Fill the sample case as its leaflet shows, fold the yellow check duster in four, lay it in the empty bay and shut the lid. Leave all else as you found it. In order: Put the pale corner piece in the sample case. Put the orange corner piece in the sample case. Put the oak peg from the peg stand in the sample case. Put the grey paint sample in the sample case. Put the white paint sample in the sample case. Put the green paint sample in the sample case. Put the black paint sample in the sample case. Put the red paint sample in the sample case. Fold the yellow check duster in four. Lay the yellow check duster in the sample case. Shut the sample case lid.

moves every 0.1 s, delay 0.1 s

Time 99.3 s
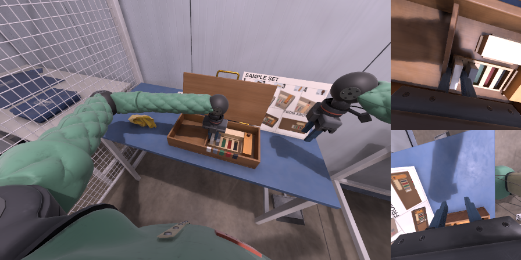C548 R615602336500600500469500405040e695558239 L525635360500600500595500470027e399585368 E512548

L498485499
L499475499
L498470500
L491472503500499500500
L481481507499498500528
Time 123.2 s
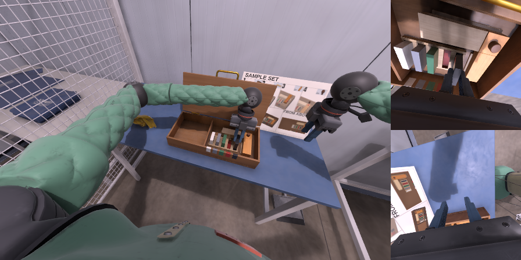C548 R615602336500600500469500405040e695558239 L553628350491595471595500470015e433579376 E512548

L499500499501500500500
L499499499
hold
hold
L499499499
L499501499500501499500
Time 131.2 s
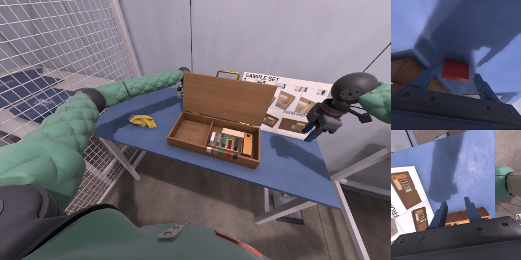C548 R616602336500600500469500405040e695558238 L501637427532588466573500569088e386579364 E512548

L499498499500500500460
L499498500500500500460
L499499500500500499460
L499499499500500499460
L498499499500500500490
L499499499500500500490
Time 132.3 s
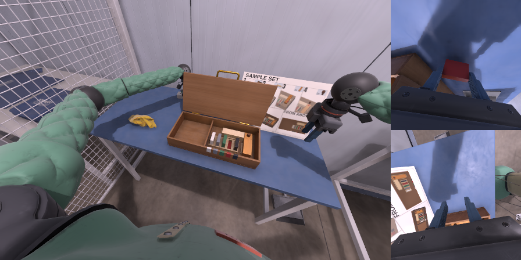C548 R616602336500600500469500405040e695558238 L501631427532588466573500569059e386577364 E512548

L498462499
L496462500500501500500
L491464502500503500500
L479469505500507500500
L464477508500511500500
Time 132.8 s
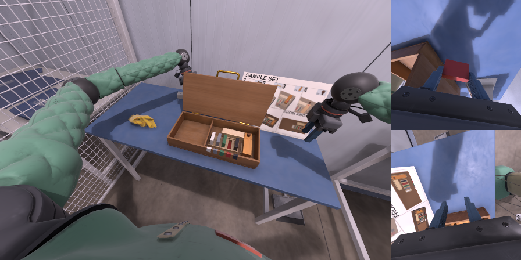C548 R616602336500600500469500405040e695558239 L498612428531588465575500566059e384569365 E512548

L454486511500515500500e495490499
L447493514500517500500e496493499
L446498512500518500500e496495499
L447499508500519500500
L451499501500520501500
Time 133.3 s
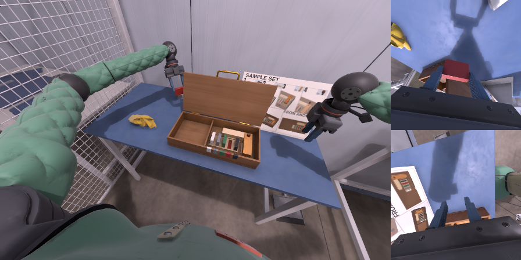C548 R616602336500600500469500405040e696558239 L473607434521588458591499542059e378564362 E512548

L456498492500520501500e491495495
L463499482500519501500e486485493
L468499473500519500500e482483490
L474499464500519500500e480482488
L480499455500519500500e479486486
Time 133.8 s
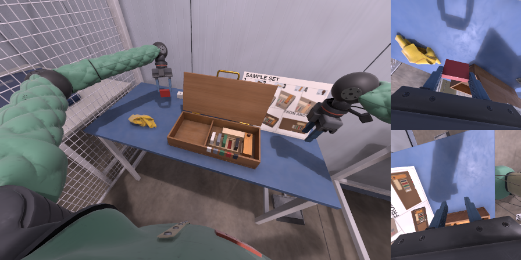C548 R616602336500600500469500405040e696558238 L453607426504589454600499507059e368558357 E512548

L484499449500518500500e479495485
L487498447500518500500e480491485
L488499447499518501500e482486486
L491498446499519500500e483489486
L494499458499514500500
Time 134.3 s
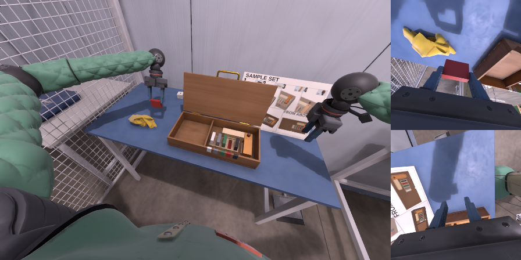C548 R616602336500600500469500405040e696558239 L445607399487589456596500472059e354550346 E512548

L497499479500507500500
hold
hold
hold
hold
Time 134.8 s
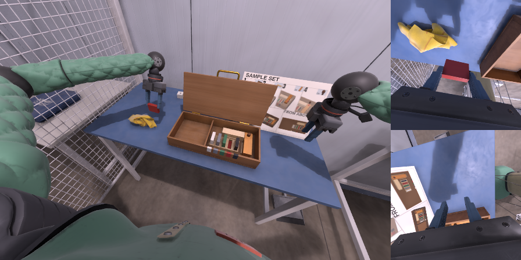C548 R616602336500600500469500405040e696558239 L444607391483589457593500463059e350549343 E512548

hold
L500498498
hold
L500499499
hold
hold
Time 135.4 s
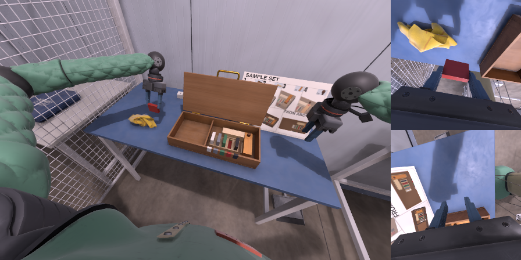C548 R616602336500600500469500405040e696558239 L445607391483589457593500463059e350549343 E512548

L502499481500507500500
Re499501506 L506499463500515500500e501494501
L511499458500519500500e506486505
L518497463500520500500e512486511
L526498469500519500500e522483519
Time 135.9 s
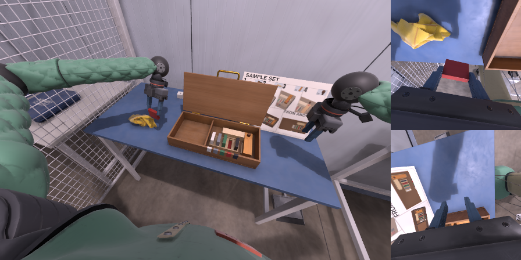C548 R616602336500600500469500405040e696558239 L448607378474589462583500444059e349546342 E512548

L531499475500518501500e530483525
L539498479500519500500e539475530
L544500482499519500500e546481533
L549498486500519500500e554486535
L551498488500518500500e558478533
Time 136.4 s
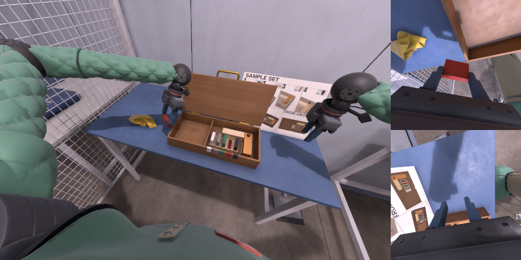C548 R616602336500600500469500405040e696558239 L468607366461588473558500418059e365535355 E512548

L551498489500518499500e562479530
L551498489500518499500e561491527
L551498489500518499500e559497524
L552499489500518499500e566488521
L552499490500518500500e569477516
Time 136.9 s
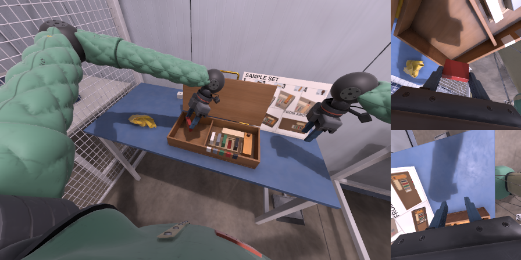C548 R616602336500600500469500405040e695557239 L497607360455588487527500404059e396527370 E512548

L552498490501518500500e567484513
L552499490501518499500e563497510
L551499490500518499500
L551499489500518499500
L551500490500518499500
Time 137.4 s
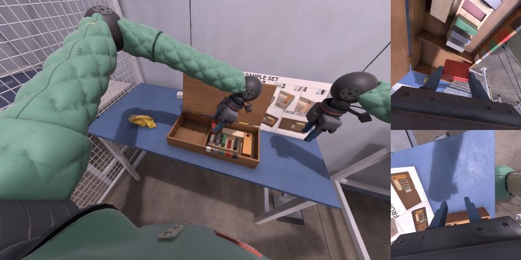C548 R615602336500600500469500405040e695558239 L525607356453588503493500400059e430520376 E512548

L546507491500516500500e556508501
L537516492500513500500e547511500
L523524494500508499500
L512531497500505499500
L504533499
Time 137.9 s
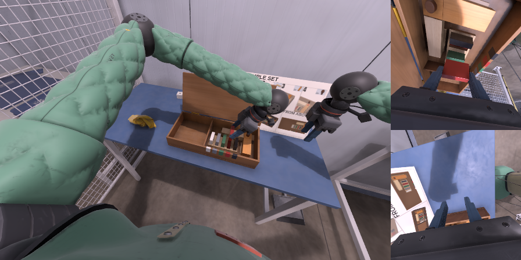C548 R615602336500600500469500405040e694558240 L545615352455588514470500404059e454524377 E512548

L500531499
L499519499
L499511499
L499504499
L499502499
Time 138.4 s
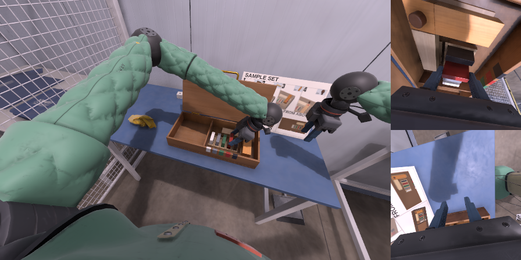C548 R615602336500600500469500405040e694558240 L546628352455588514469500405059e458533378 E512548

L499500499
L499500500
hold
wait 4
L498499499
hold
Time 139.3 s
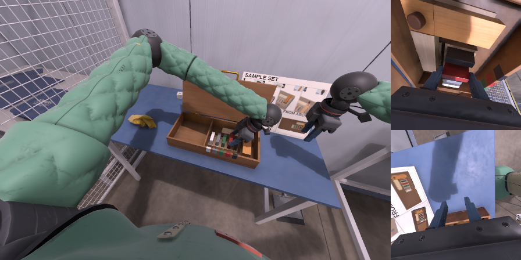C548 R615602336500600500469500405040e694558240 L546628352455588514469500405059e458534378 E512548

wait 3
L499500499
L499502499
L499503499
L499503499
L499503500e504503500
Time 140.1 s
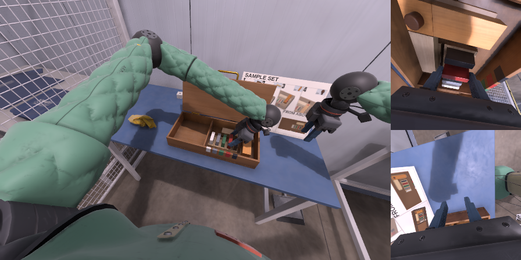C548 R615602336500600500469500405040e694558240 L546630352455588514469500405059e458535378 E512548

L499502500e504503500
L499502499e504505500
L499502498e504506500
L499501499e503502500
Le503503500
